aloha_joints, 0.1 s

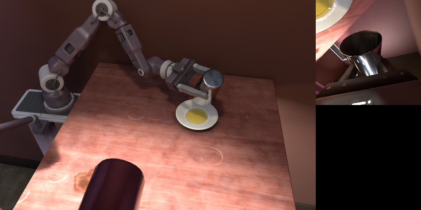R joints -31 43 -40 115 -139 61 -157, 703 -88 169, 80 -57 17, 49 80 35, 71. Camera 640 -760 722, -11 71 -70, 99 14 -1
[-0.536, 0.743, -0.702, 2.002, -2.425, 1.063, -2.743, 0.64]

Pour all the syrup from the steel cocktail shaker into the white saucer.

[-0.535, 0.747, -0.701, 2.002, -2.423, 1.070, -2.736, 0.56]
